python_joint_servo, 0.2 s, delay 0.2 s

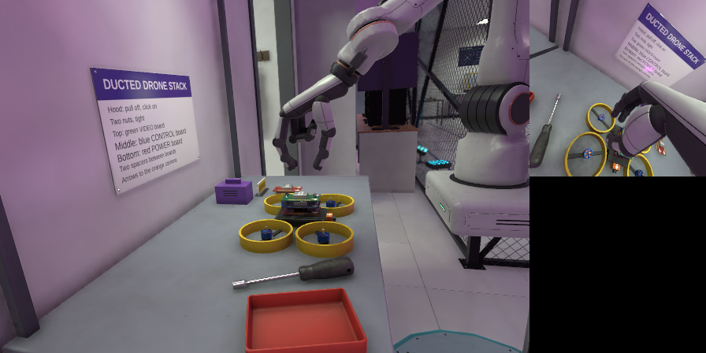R joints -32 -10 132 -53 37 60, 497 196 1067, 4 1 -100, 100 -8 4, 38, tips 22 37 176, 34 96 178, 9 96 178, -14 57 94, -30 56 85. Torso joints 562. Base. Camera 383 887 1215, 28 -93 -25, -96 -27 -8
arm.servo_j([-0.556, -0.179, 2.308, -0.926, 0.651, 1.040])
arm.gripper.move(0.038)
arm.move_thumb(0.022, 0.037, 0.176)
arm.move_index(0.034, 0.096, 0.178)
arm.move_middle(0.009, 0.096, 0.178)
arm.move_ring(-0.014, 0.057, 0.094)
arm.move_little(-0.030, 0.056, 0.085)
torso.move(0.562)
base.move(0.000, 0.000, 0.000)

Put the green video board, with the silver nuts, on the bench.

arm.servo_j([-0.609, -0.101, 2.237, -1.114, 1.029, 1.388])
arm.move_little(-0.030, 0.056, 0.084)
